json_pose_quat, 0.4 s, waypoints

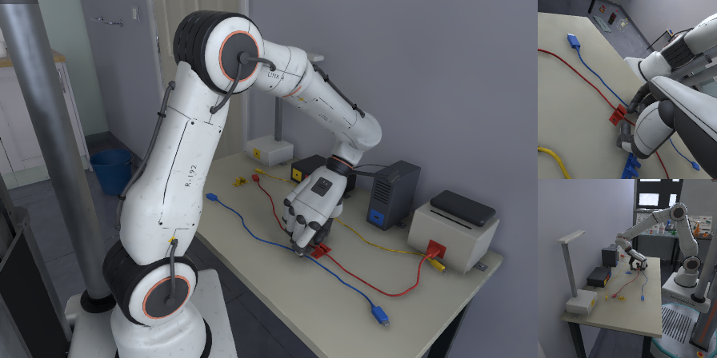R 405 139 -2, -8 11 -99, -85 -53 1, 12, tips 25 43 154, 25 90 155, 9 63 100, -14 57 92, -30 56 83. Base. Camera 117 -435 530, 26 84 -48, 96 -29 2
{"arm": {"position": [0.405, 0.139, -0.002], "rotation": [0.031, -0.874, 0.482, 0.062], "gripper": 0.012, "thumb": [0.025, 0.043, 0.154], "index": [0.025, 0.090, 0.155], "middle": [0.009, 0.063, 0.100], "ring": [-0.014, 0.057, 0.092], "little": [-0.030, 0.056, 0.083]}, "base": [0.000, 0.000, 0.000]}

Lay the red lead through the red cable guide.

{"arm": {"position": [0.403, 0.137, 0.004], "rotation": [0.031, -0.872, 0.484, 0.062], "gripper": 0.018, "thumb": [0.025, 0.042, 0.155], "index": [0.024, 0.096, 0.157], "middle": [0.009, 0.063, 0.104], "ring": [-0.014, 0.057, 0.094], "little": [-0.030, 0.056, 0.085]}}
